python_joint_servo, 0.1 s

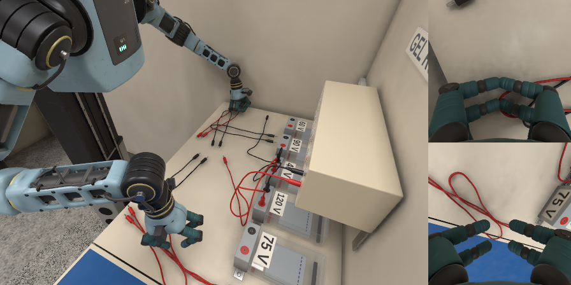R joints -39 29 14 131 30 -85 5, 278 -342 87, 15 0 -99, 99 6 15, 25, tips 19 -20 109, 19 20 109, -19 20 109, -19 -20 109. L joints 22 58 -51 73 78 -47 49, 453 396 -3, 21 -20 -96, -68 -73 0, 0, tips 19 5 109, 19 -6 109, -19 -6 107, -19 6 107. Torso joints 885. Base. Camera 386 -580 580, -6 78 -63, 100 7 -2
right.servo_j([-0.681, 0.500, 0.252, 2.290, 0.524, -1.486, 0.089])
right.gripper.move(0.025)
right.move_thumb(0.019, -0.020, 0.109)
right.move_index(0.019, 0.020, 0.109)
right.move_middle(-0.019, 0.020, 0.109)
right.move_ring(-0.019, -0.020, 0.109)
left.servo_j([0.391, 1.018, -0.892, 1.277, 1.366, -0.819, 0.856])
left.gripper.move(0.000)
left.move_thumb(0.019, 0.005, 0.109)
left.move_index(0.019, -0.006, 0.109)
left.move_middle(-0.019, -0.006, 0.107)
left.move_ring(-0.019, 0.006, 0.107)
torso.move(0.885)
base.move(0.000, 0.000, 0.000)

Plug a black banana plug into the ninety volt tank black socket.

right.servo_j([-0.681, 0.500, 0.252, 2.291, 0.524, -1.487, 0.090])
right.move_thumb(0.019, -0.021, 0.110)
left.servo_j([0.384, 1.028, -0.889, 1.291, 1.372, -0.815, 0.858])
left.move_thumb(0.019, -0.012, 0.092)
left.move_index(0.019, 0.017, 0.081)
left.move_middle(-0.019, 0.015, 0.083)
left.move_ring(-0.019, -0.015, 0.083)
